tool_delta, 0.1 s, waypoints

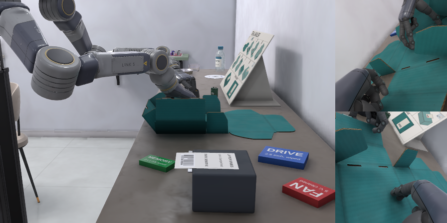R 31 326 1097, 0 100 5, 73 -3 69, 96, tips 16 -11 122, 23 106 124, 6 106 125, -10 40 66, -22 39 60. L 60 323 1341, 18 94 -29, -50 34 79, 30, tips 16 -16 107, 16 -78 107, 6 -44 74, -10 -40 66, -22 -39 60. Base. Camera 342, 0 26 97, 100 1 0

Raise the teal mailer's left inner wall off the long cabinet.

R503497514502502500500t503502500i500500500m501500500r500500500l500500500 L516466475499500500500t501500500i500500500m500500500r500500500l500500500 B500499500
